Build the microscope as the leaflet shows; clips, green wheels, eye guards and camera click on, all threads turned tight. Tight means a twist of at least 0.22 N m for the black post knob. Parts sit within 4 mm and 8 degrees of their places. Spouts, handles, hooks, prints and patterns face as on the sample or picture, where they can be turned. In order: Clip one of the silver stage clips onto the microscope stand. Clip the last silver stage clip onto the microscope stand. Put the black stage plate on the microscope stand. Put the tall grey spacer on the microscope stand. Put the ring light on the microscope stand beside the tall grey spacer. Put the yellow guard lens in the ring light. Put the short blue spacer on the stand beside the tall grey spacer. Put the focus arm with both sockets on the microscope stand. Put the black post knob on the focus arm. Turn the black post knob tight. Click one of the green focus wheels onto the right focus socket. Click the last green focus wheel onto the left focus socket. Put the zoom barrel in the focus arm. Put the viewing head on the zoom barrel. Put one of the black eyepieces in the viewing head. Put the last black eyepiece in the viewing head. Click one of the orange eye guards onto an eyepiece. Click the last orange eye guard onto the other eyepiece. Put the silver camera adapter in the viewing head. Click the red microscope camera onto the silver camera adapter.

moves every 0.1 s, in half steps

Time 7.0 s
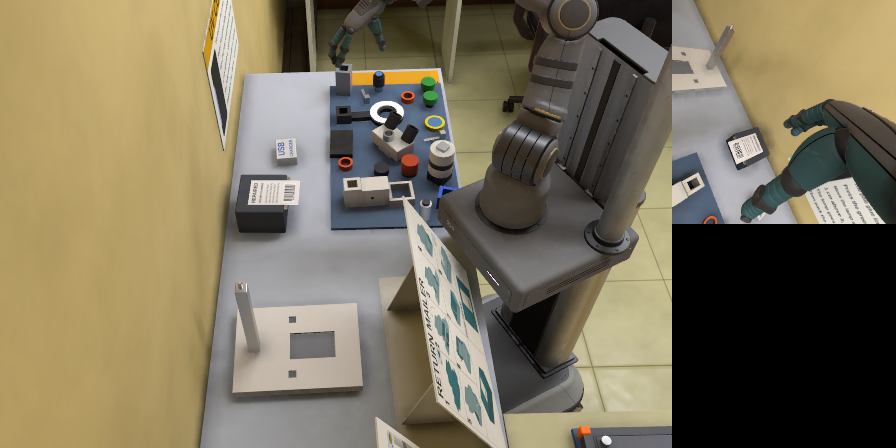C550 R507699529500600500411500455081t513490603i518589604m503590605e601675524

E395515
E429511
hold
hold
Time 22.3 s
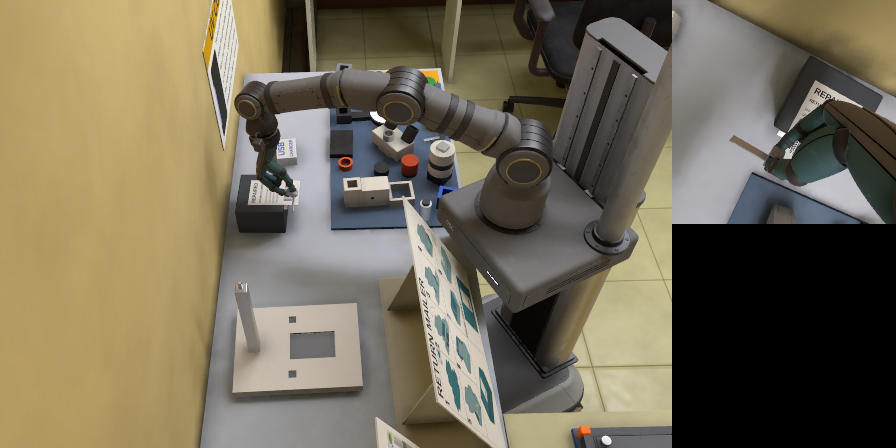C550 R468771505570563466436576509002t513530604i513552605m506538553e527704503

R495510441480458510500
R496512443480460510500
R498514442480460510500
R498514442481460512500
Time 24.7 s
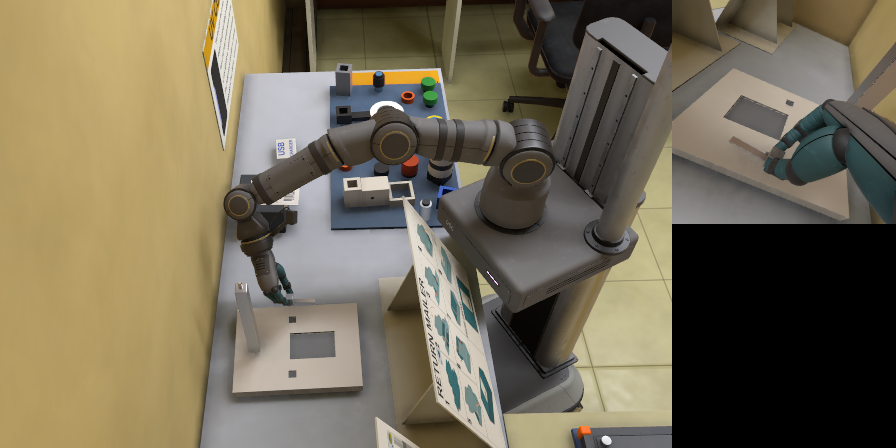C550 R470786445540591500494503400002t512530604i513551605m506538553e522716489

R506514463485478513500
R504520476490486509500
R501524489
R499518498
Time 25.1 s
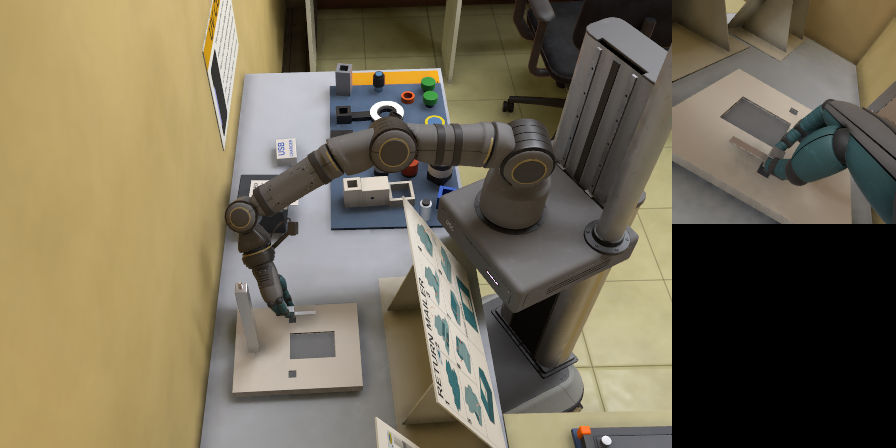C550 R470789441536593499502498400002t512530604i513551605m506538553e521720487

hold
R500502500
hold
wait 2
R501498502
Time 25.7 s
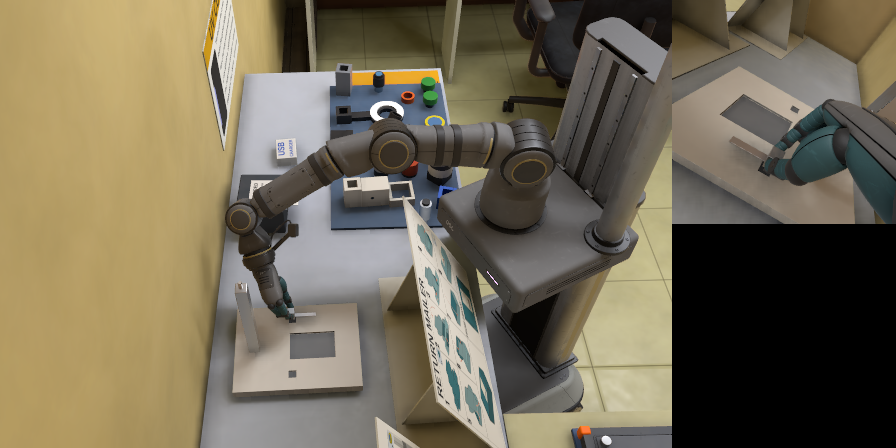C550 R470790441536593498502498400002t512530604i513551605m506538553e521721487

hold
hold
R501500502
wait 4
R500502500499500496500
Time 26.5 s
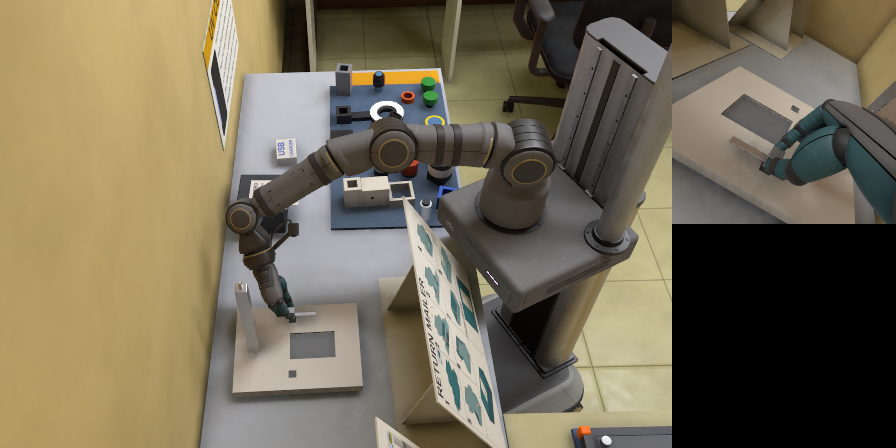C550 R470790441536593498502498400002t512530604i513551605m506538553e521720487

R501506498496500493500
R501510498495500491500
R501512498495502491500
R499512498
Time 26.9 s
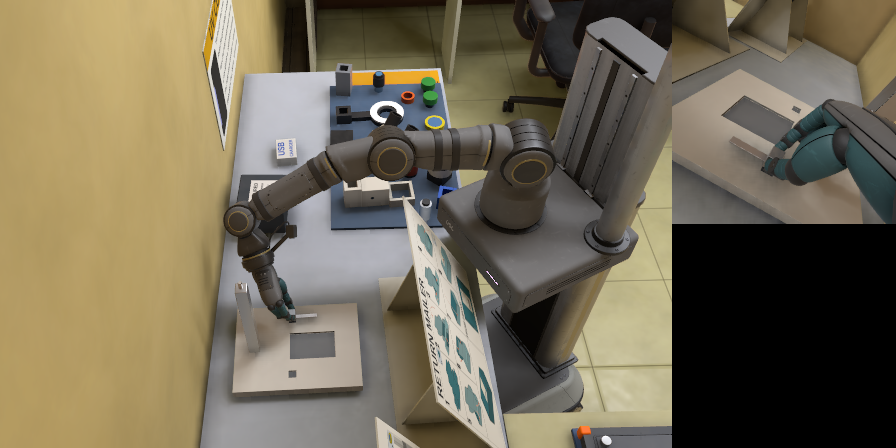C550 R471791441539592497502496400002t512530604i513551605m506538553e520725486

R498510501
R497506503t502514495i502487495
R495502506
R495500504505500503500
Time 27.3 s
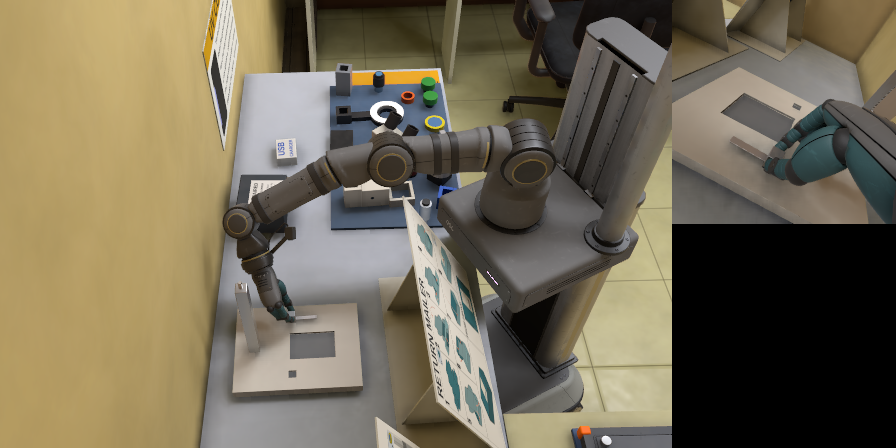C550 R470793441541591496501495400002t513530604i513551605m506538553e520728486

R498500501508500506500
R501500498509500510500
R504500499509500510500
R504500499507500509500
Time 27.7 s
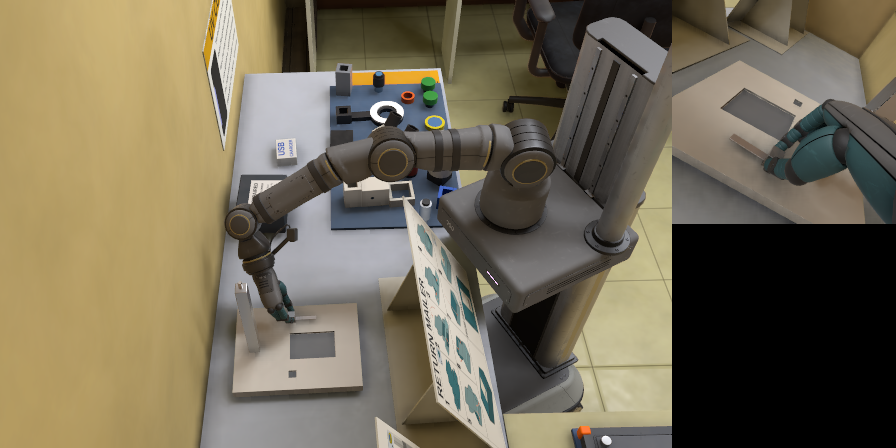C550 R470793441538593499501499400002t513530604i513551605m506538553e521724486

hold
hold
hold
R500502500t501517494i503484494
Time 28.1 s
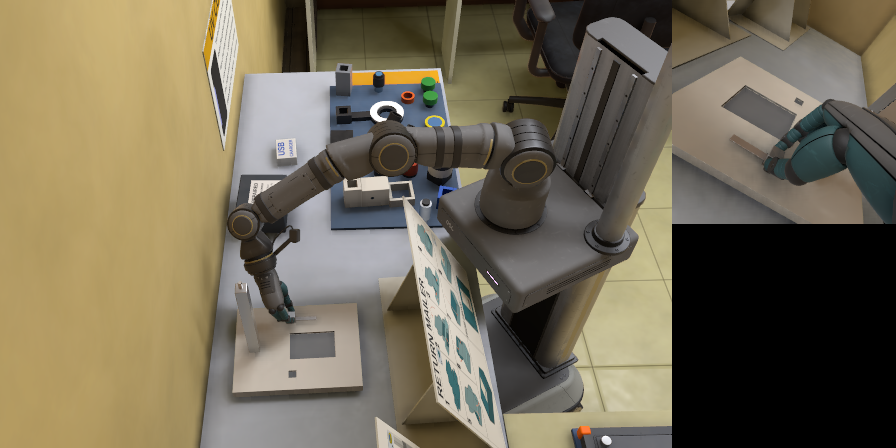C550 R470794441535594502501501400002t513530604i513551605m506538553e521721486

R500506500t502522490i504479490
R500510500i504478490
R500512500t503523490i504477490
R500516500t502523490
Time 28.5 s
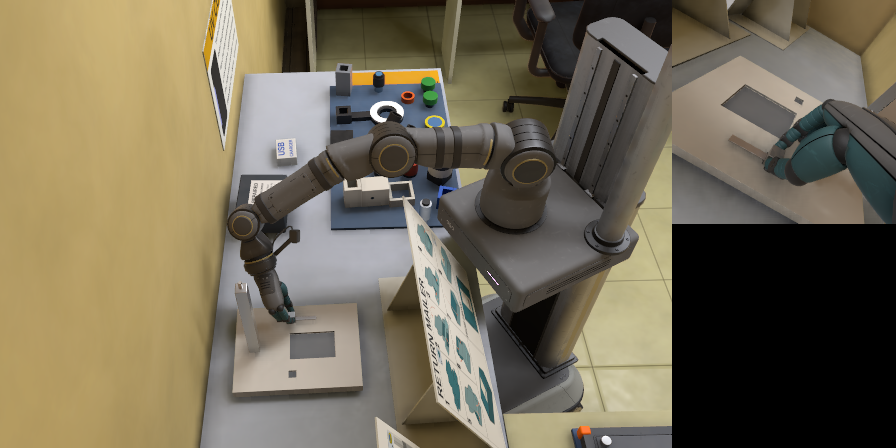C550 R470794441535594501501501400002t513530604i514551605m506538553e521722486

R500518500
R501518502
hold
hold
R500510500
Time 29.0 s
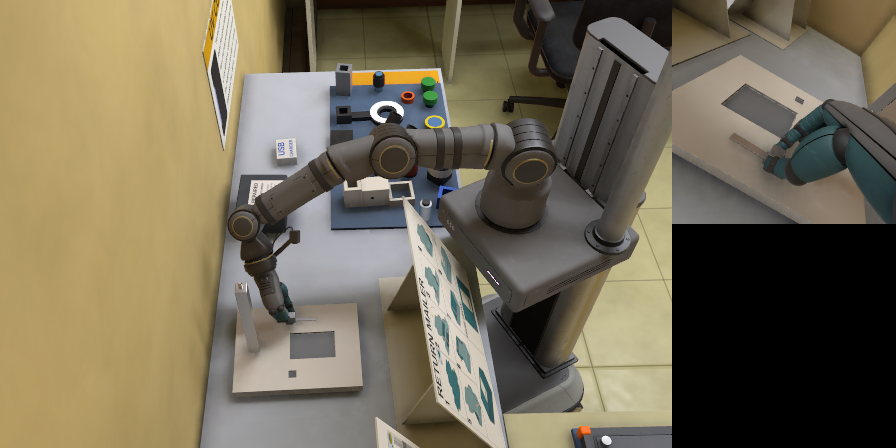C550 R470794441535594501501501400002t514530604i513550605m506538553e521723486

R500506500
R500502500
R500500500t501518493i503483493
R500500500t500506498i501494498
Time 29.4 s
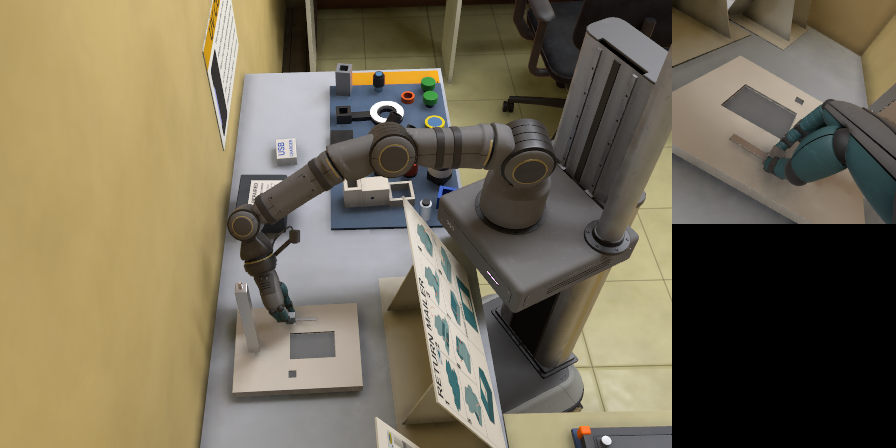C550 R470794441535594501501501400002t513530604i513551605m506538553e521722486

R500500500t500499500i500501500
Rt500499500i500501500
Rt500499500i500502500
Rt500498500i500502500
Rt500493500i500505500m500500501
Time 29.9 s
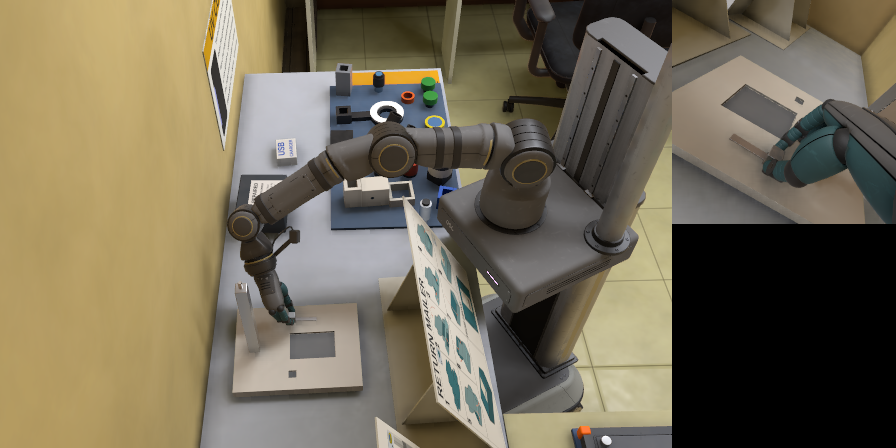C550 R470794441535594502501501400006t513527605i513553605m506538553e521722486

Rt500493500i500505500m500500503
Ri500503500m500500505
Rm500500505
Rm499500505
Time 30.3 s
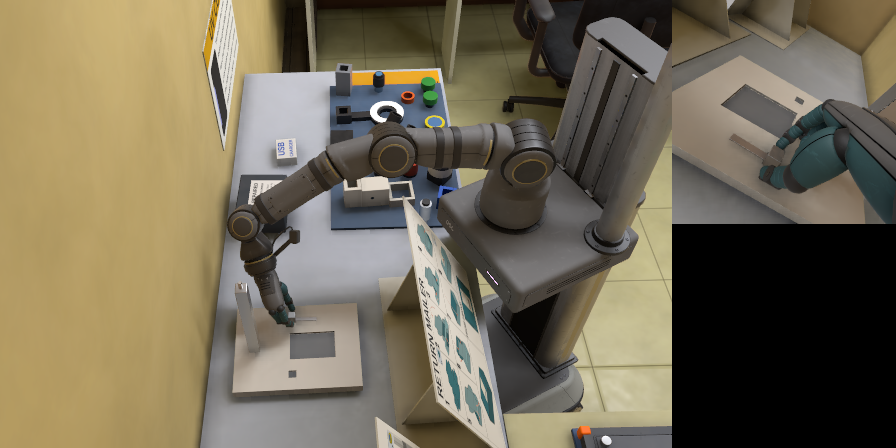C550 R470794441535594502501501400014t513521605i513557605m506538558e521722486

Rm499499504
Rm500499503
Rm500499502
hold
Rm500500501
R500496500
R494484502
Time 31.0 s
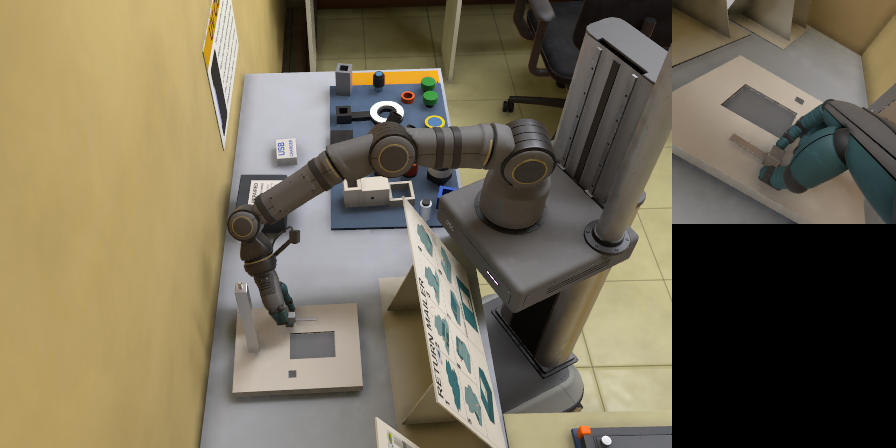C550 R470794441535594502501501400014t513521605i513557605m505536562e521722486

R490468503500502500500
R490462515500510500500
R496466528500520500500
R501474546501532502500
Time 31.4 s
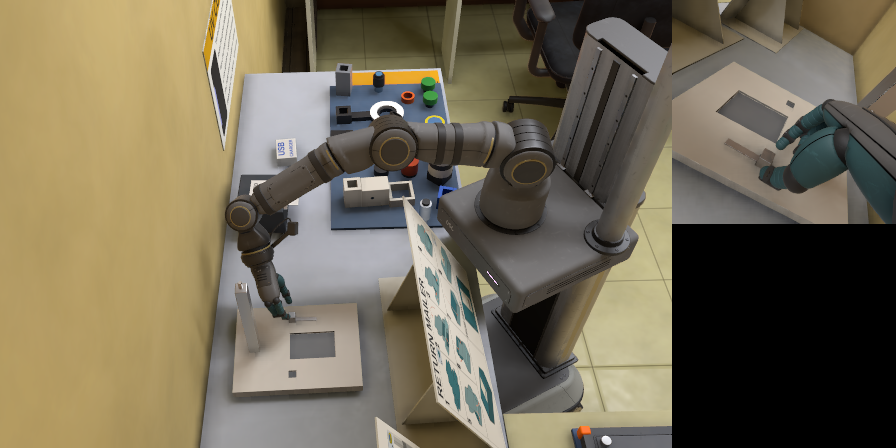C550 R469789443535594500496501400014t513521605i513557605m505536562e521717488

R506482557501538504500t500498500i500503500
R510486564501544504500
R513488567501546504500
R513490567501546504500
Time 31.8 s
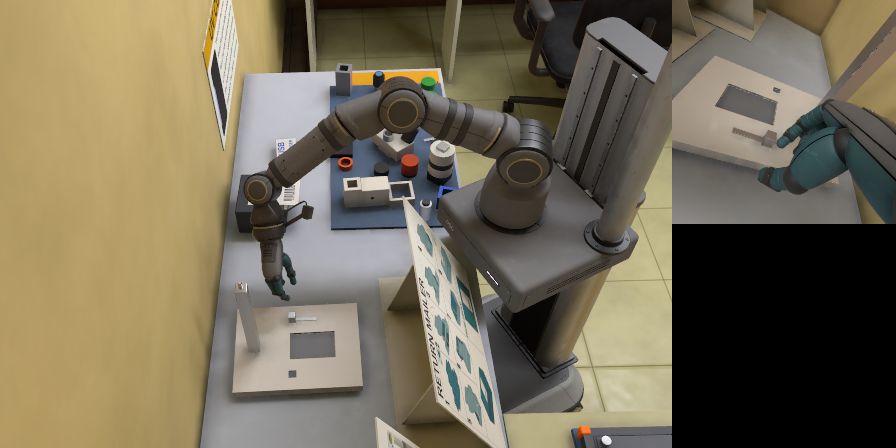C550 R470786453531595491470501405017t513519605i513560605m505536562e526703499

R513490567501546504500
R515492566501544502500
R515492566502544501500
R516492564502544501500
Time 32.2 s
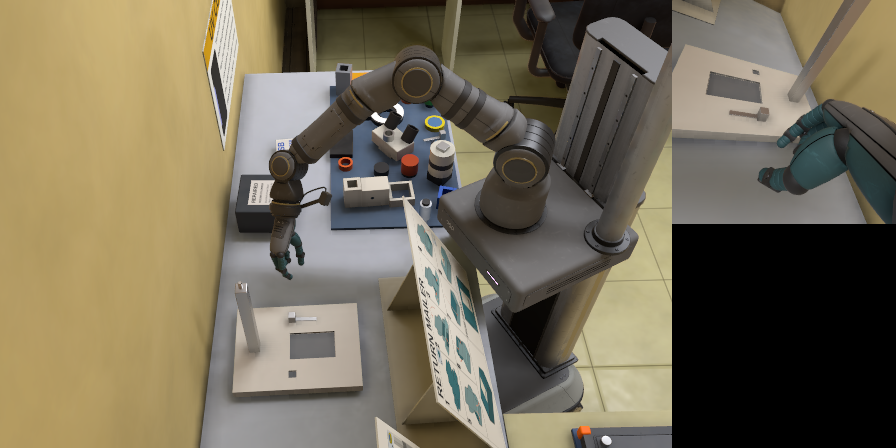C550 R472784465526595484444501417017t513519605i513560605m505536562e534693507

R516490564503546503500
R516490564503546503500
R516490564503546503500
R518492563502546501500
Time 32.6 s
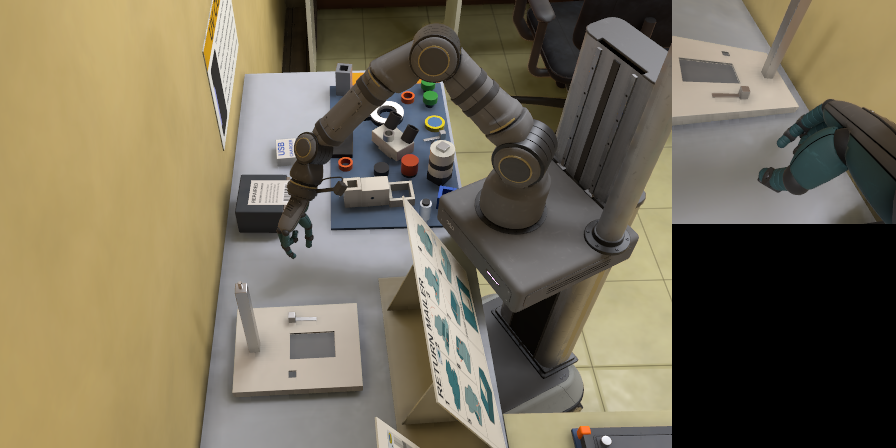C550 R475783477519596479423501436017t513519605i513560605m505536562e542685512

R518492563502546501500
R517492566504546501500
R516490564504544501500
R514490565504544501500
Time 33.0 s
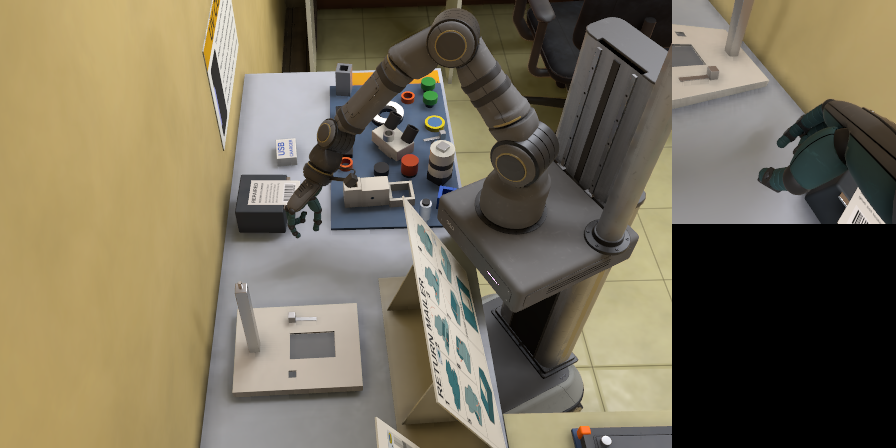C550 R478781488511597476408501461017t513519605i513560605m505536562e550680515

R514492565502546501500
R513492565504546501500
R511492566504546501500
R511492566504544501500
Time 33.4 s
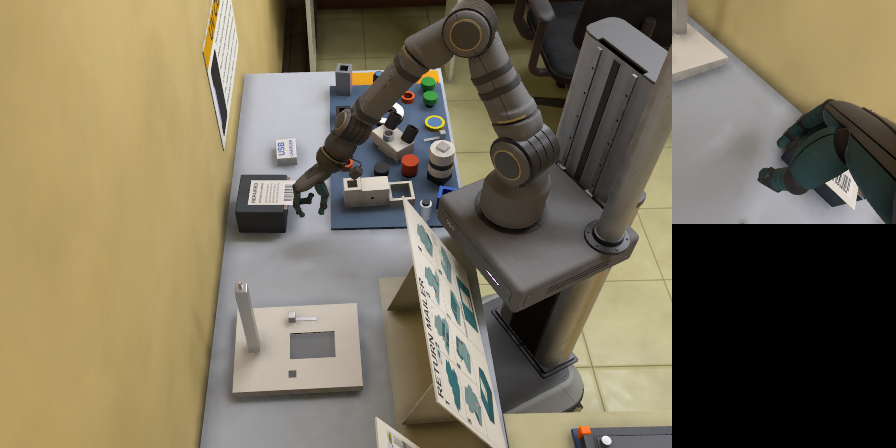C550 R480780500504597476401501489017t513519605i513560605m505536562e557677517

R509492568504544499500
R509492568504546499500
R509492566504546499500
R509492566504546499500e544514552
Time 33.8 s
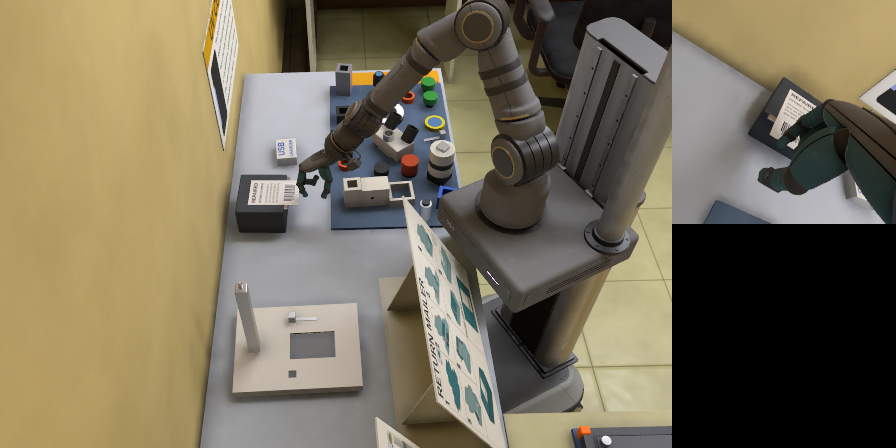C550 R482778512497598478401501517017t513519605i513560605m505536562e563676521

R509490566504546499500
R511490566504546499500
R513490565504546499500
R514490565504546499500
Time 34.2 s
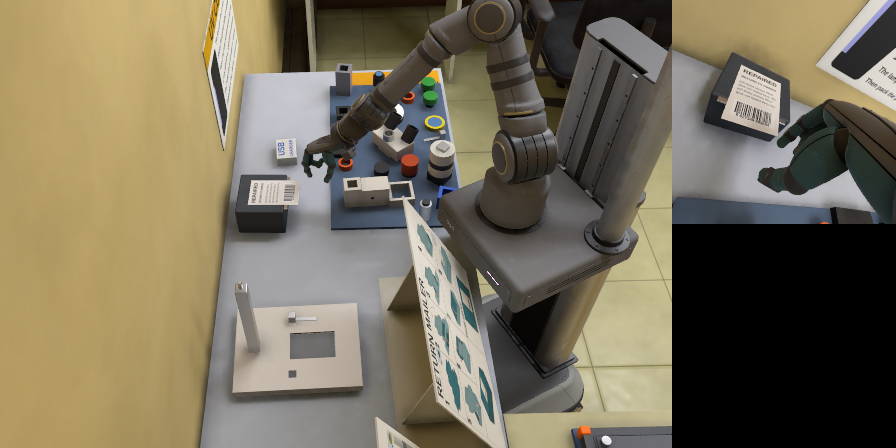C550 R484777523493598481409501541017t513519605i513560605m505536562e569677526

R518490561504546499500e514494498
R521490558504546499500
R523492558503546497500
R527492557503544497500
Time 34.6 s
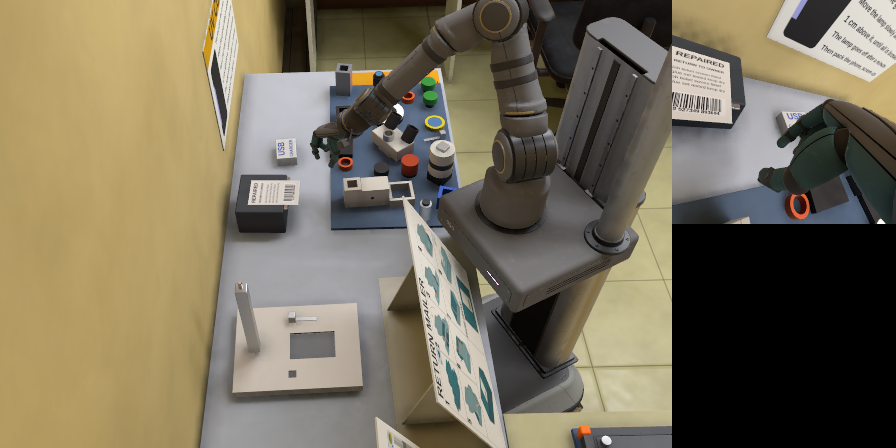C550 R488775536489598487427501568017t513519605i513560605m505536562e571676525

R529492556503546497500
R534490553503546497500
R535490550503546497500
R541492549503544495500e508494491
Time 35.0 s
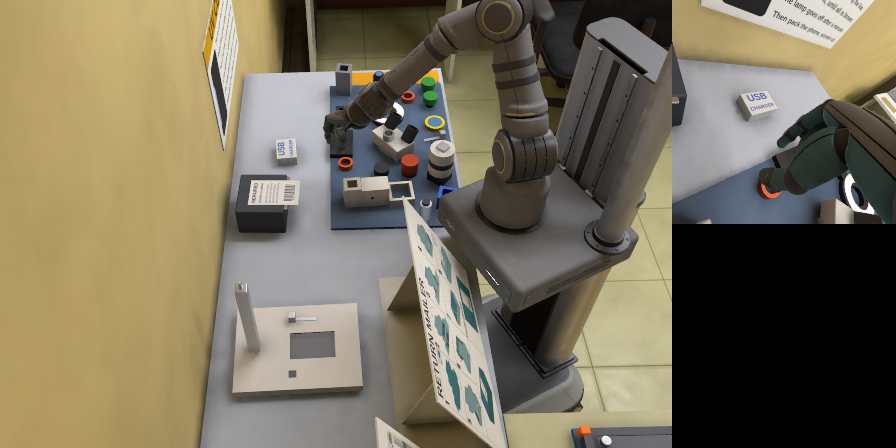C550 R493773546487599491449501586017t513519605i513560605m505536562e572674522

R543492548503546495500e509494493
R546490545501546496500e509494493
R547490541501546498500e508492491
R553492539501546496500
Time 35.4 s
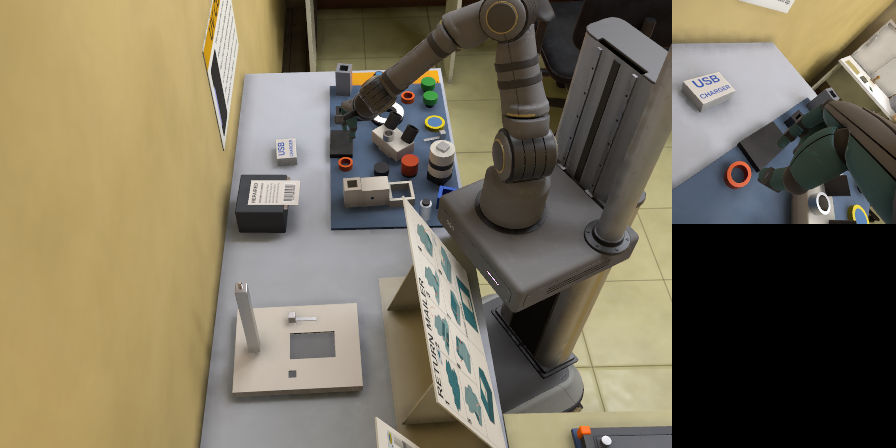C550 R502772554487599496475501597017t513519605i513560605m505536562e574673521

R554492536501546496500
R556492536501546496500
R557490531501546496500
R561492530501546496500
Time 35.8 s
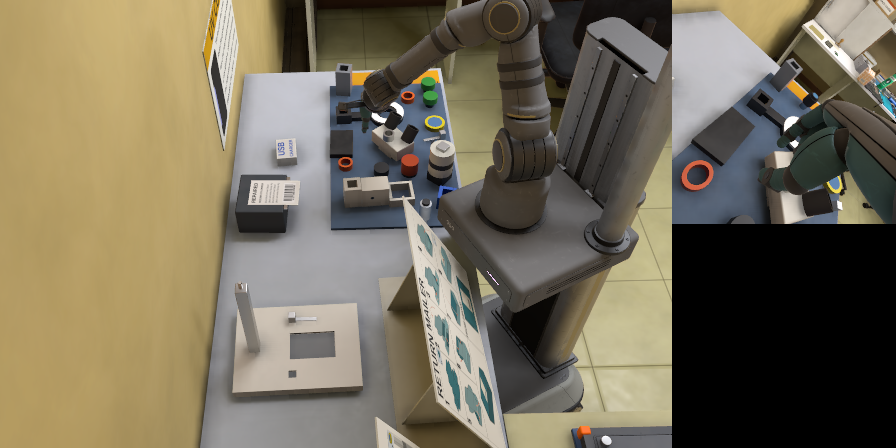C550 R512770561489599500504501600017t513519605i513560605m505536562e575671519

R562492528501546496500
R562494528501546496500
R562494526498544494500
R563498523498546494500
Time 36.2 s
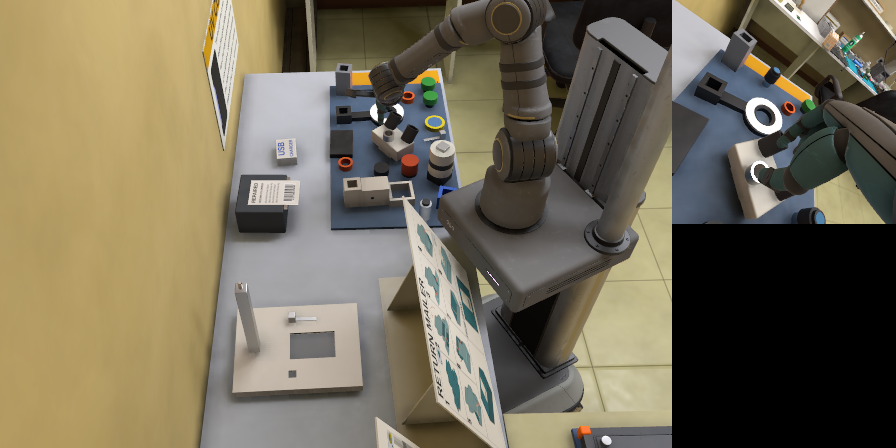C550 R524769566492600502532501595017t513519605i513560605m505536562e576671518

R562500522499546496500
R562502522499546496500e510506514
R562506522499546496500
R562510522497546497500
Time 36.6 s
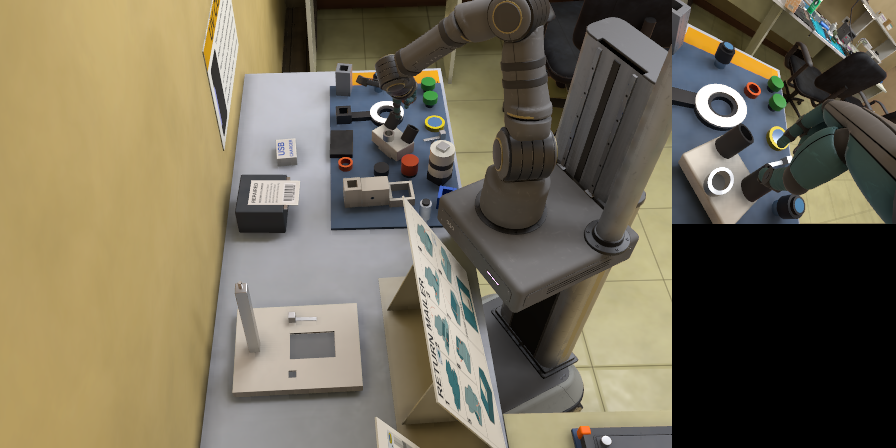C550 R535770571495600503558501582017t513519605i513560605m505536562e578671519

R562512520497546497500
R560518520497546497500
R558522521499544496500
R557532519497544497500
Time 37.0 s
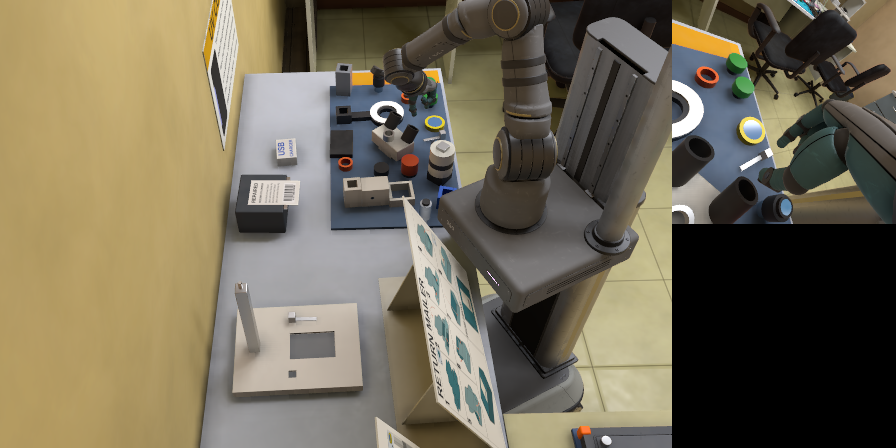C550 R545772574497600502576501564017t513519605i513560605m505536562e578674524

R556538519497544497500
R553544518497544497500
R549546517497542497500
R541544513499536498500
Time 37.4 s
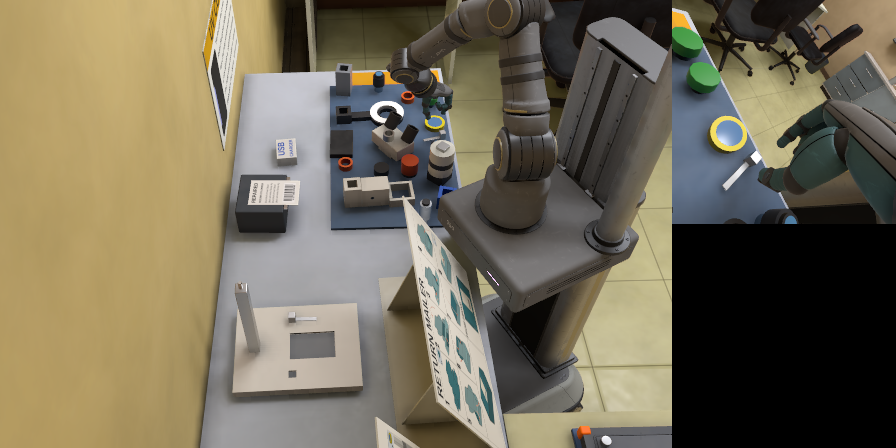C550 R557780578499600501592500538017t513519605i513560605m505536562e579679531

R534542509499530498500
R520538505500518500500e504526530
R509532502
R502520499500502500500
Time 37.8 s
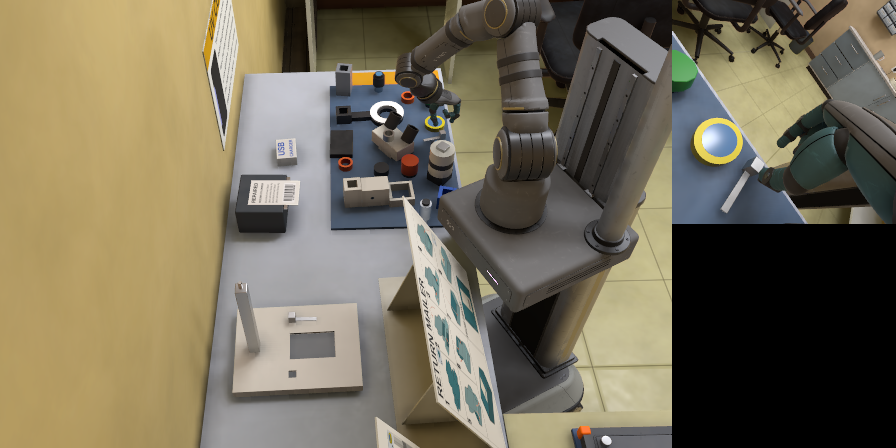C550 R561788579500600500597500525017t513519605i513560605m505536562e579684537

R499508498
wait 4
R498500499
hold
hold
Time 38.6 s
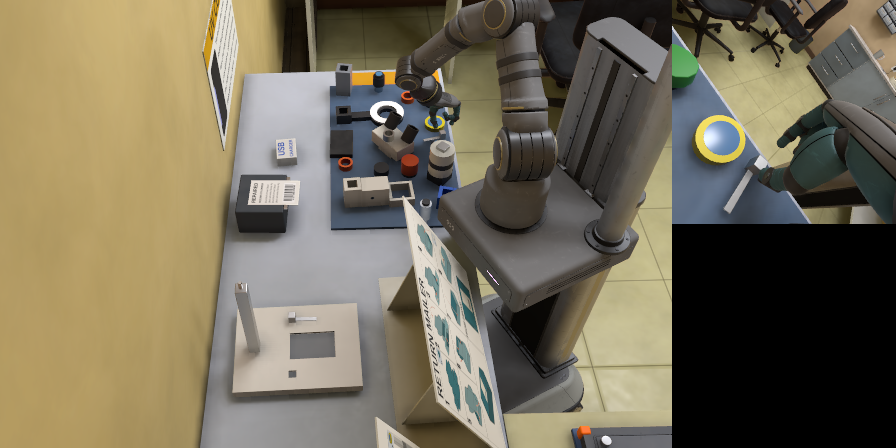C550 R561789579500600500597500525017t513519605i513560605m505536562e579684538

R498516499
R497534497
R497542497
R498536499
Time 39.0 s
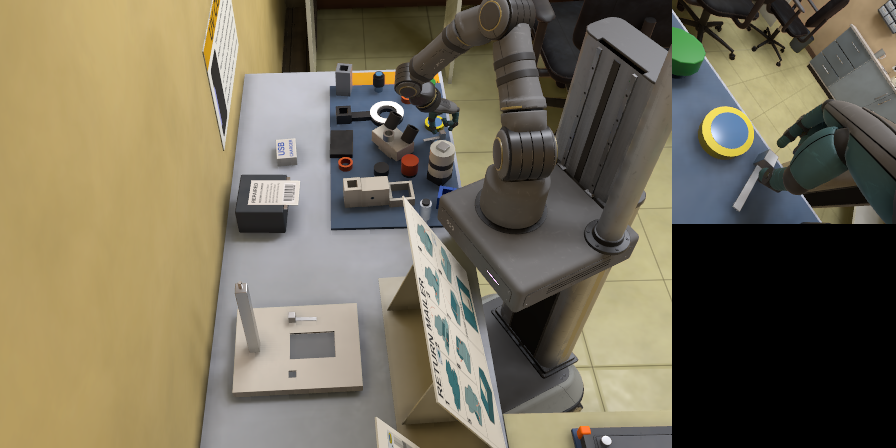C550 R561794579500600500597500525017t513519605i513560605m505536562e578687540

R498522499
hold
hold
Rt500503500i500498500
Rt500506500i500496500
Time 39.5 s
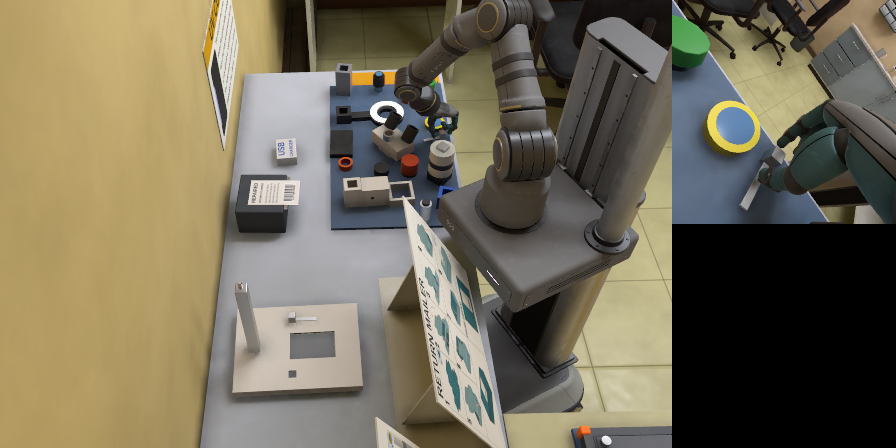C550 R561796579500600500597500525017t513519605i513560605m505536562e577689541

hold
Rt500505500i500496500
Rt500504500i500496500
Rt500504500i500496500
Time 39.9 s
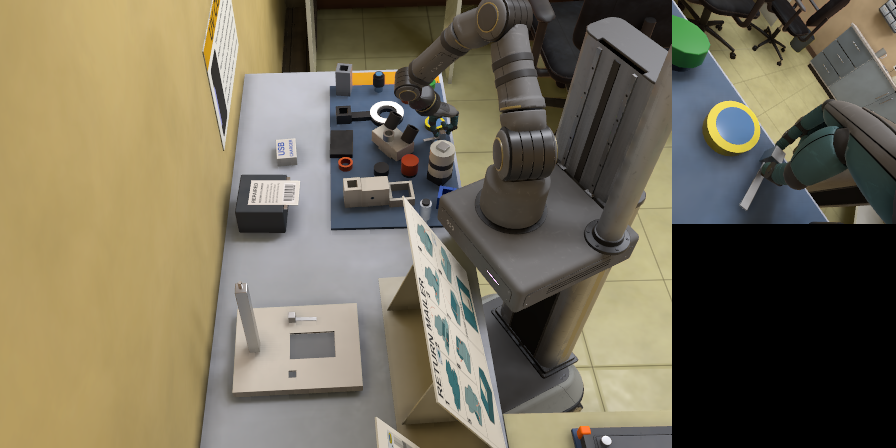C550 R561796579500600500597500525008t513525605i513556605m505536562e577689541

Rt500504500i500496500
Rt499504500i500496500
Rt499504500i500495500
Rt500503499i500497499
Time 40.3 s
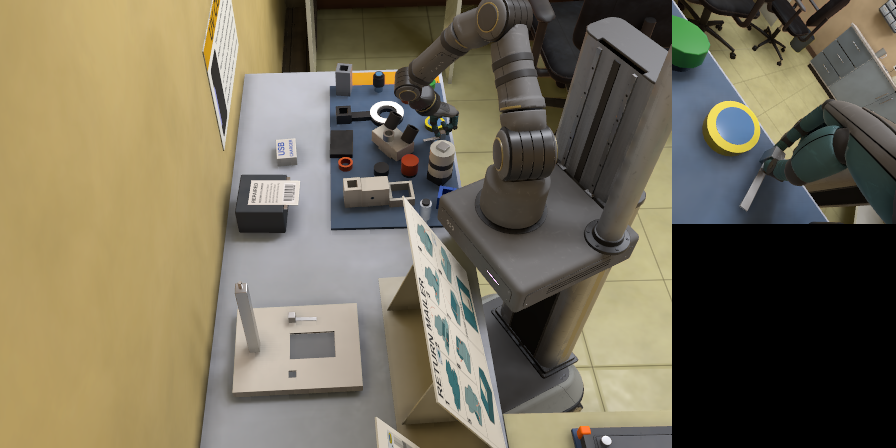C550 R561796579500600500597500525004t513528605i513552606m505536562e577689541

Rt501508497i501492497m500500498
Rt501514495i502487495m500500497
Rt501515495i502486495
Rm500500497
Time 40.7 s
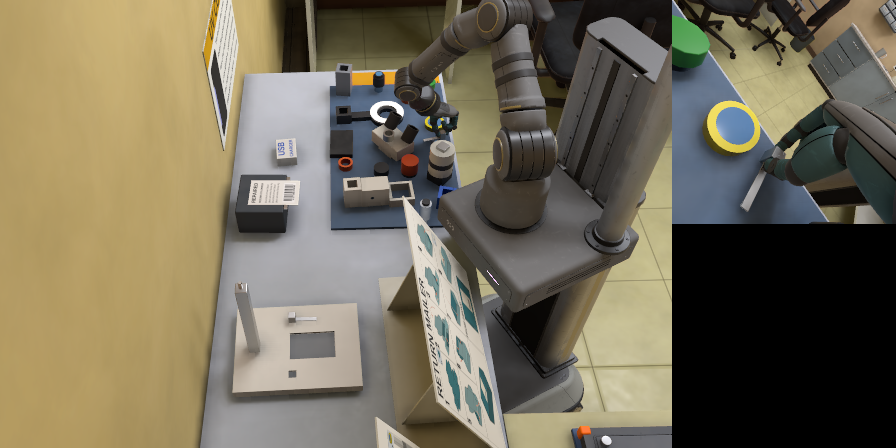C550 R561796579500600500597500525002t513530604i513551605m505537559e577689541

Rt502514495m500500497
hold
Rm500500497
hold
R500496500
R500478500m500500498
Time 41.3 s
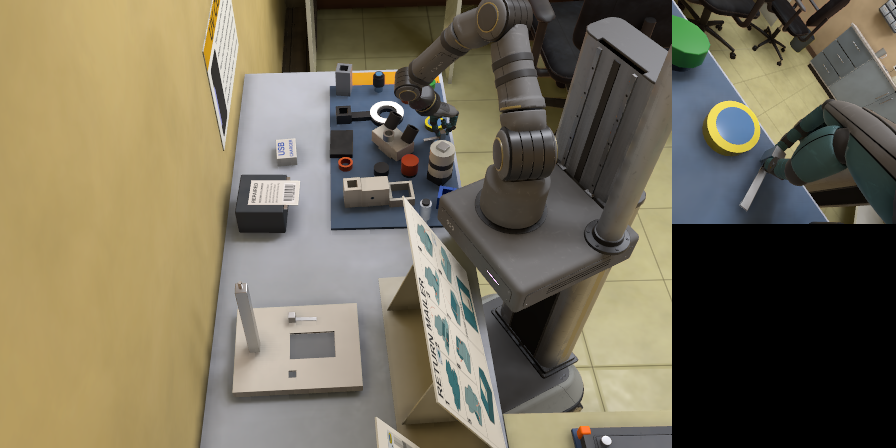C550 R561796579500600500597500525002t513530604i513551605m506537555e577689541

R498454499499498498500
R493422496499492498500
R483400490500486500500m500501498
R468388482500478500500e516438431
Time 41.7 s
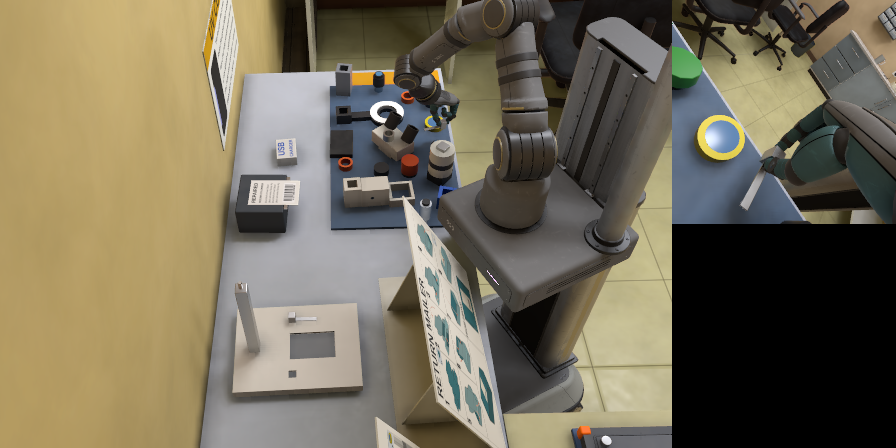C550 R560787579500600500596500528002t513530604i513551605m506537554e579682535

R449394469500470500500
R433416457500462500500
R422442447500458500500
R419466442499456498500
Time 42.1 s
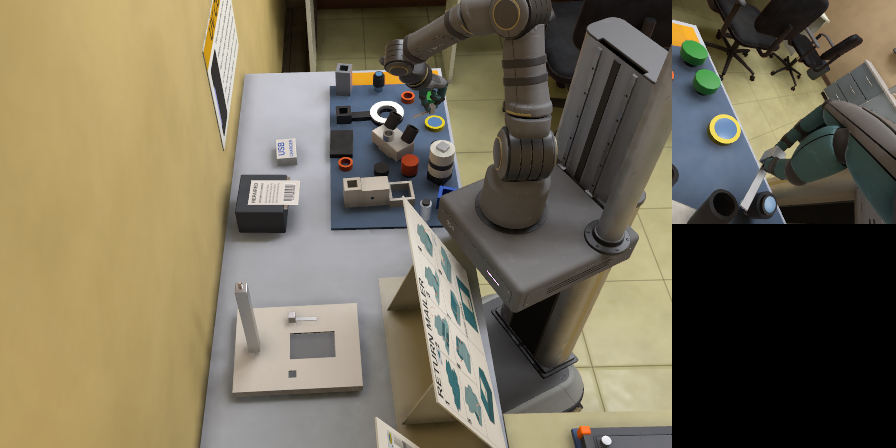C550 R551770573500600501589500546002t513530604i513551605m506538553e579673522

R418482440499456498500
R420492438498454501500
R421500435498454501500
R422506433500454500500e483500492
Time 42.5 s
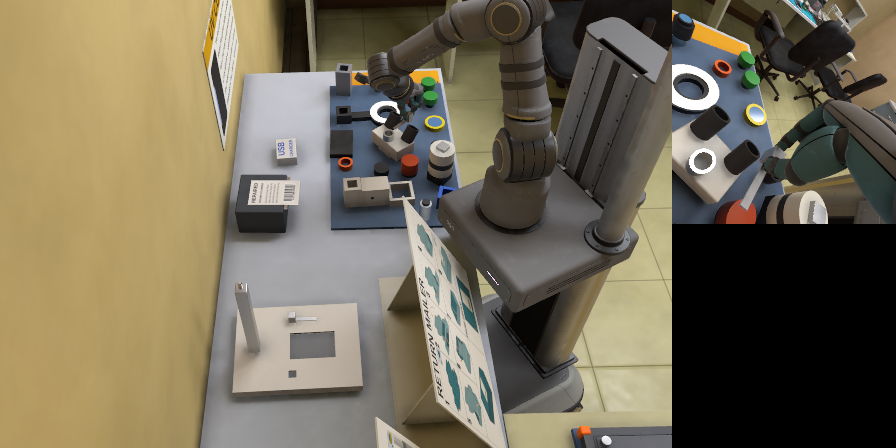C550 R535766561500600500570500571002t513530604i513551605m506538552e575671517

R424510432500456500500e481504499
R426510430500456500500e480506502
R425512428498456501500
R426512424500454500500
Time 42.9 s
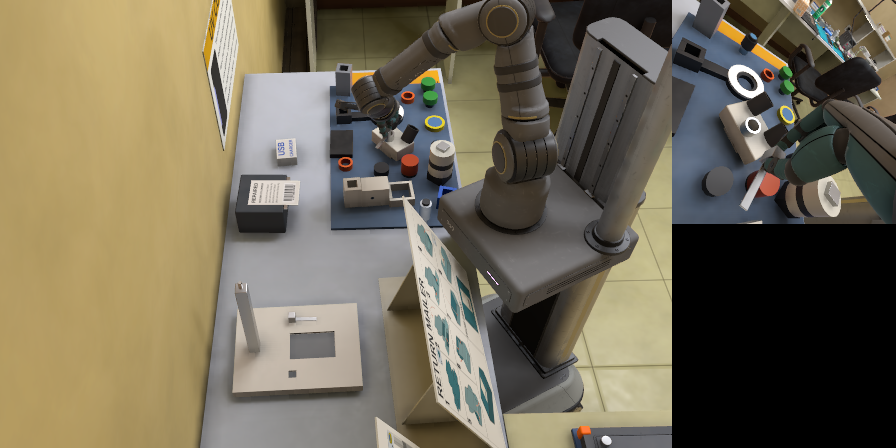C550 R522768548500600500548499588002t513530604i513551605m506538552e571672517

R427512421501454502500
R431510418501454502500
R433510417498456501500
R434510415498456501500
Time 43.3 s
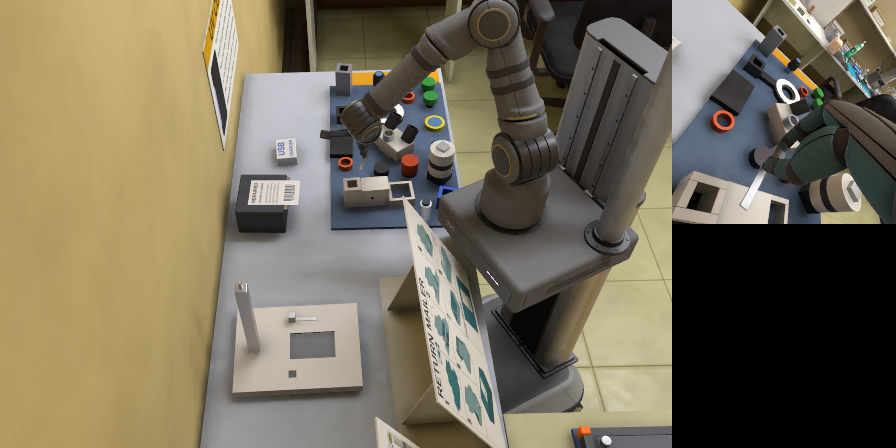C550 R511770536500600501524499597002t513530604i513551605m506538552e566673517

R435510413500456500500e462516505
R438510408500454500500e459518501
R439510405500454500500e458520500
R441510405498454501500e457520494
